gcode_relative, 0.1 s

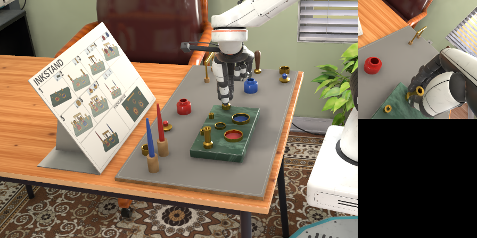R 469 -32 824, 3 0 -100, 29 -96 1, 5, tips 21 52 176, 34 76 178, 9 81 177, -14 60 80, -31 60 72. Camera -6 1199 1513, 40 -77 -50, -91 -41 -8

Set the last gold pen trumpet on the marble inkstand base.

G91 G1 X0.0 Y0.0 Z0.0 A0.2 B0.1 C-11.2 S0.0
